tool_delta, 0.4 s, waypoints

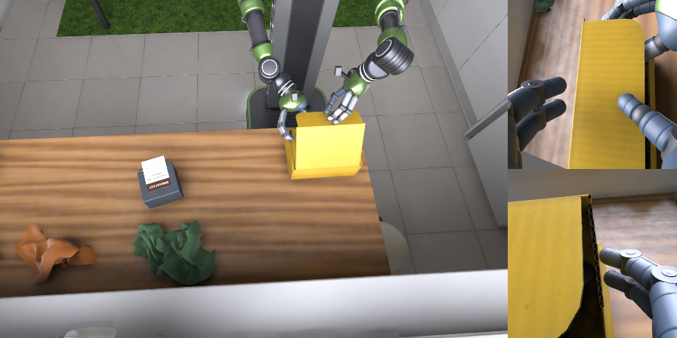R 143 907 517, 7 36 -93, -100 -1 -7, 7, tips 0 -7 143, 12 15 147, -12 18 145. L 245 826 551, -54 68 -49, -6 55 83, 48, tips 0 33 146, 12 -32 146, -12 -32 146. Base. Camera 1040, 1 92 40, 100 -1 0

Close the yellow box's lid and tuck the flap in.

R500500500500499501530t500482502i500511500m500509502 L500500500500500500501t500501500i500500500m500499500 B500500500
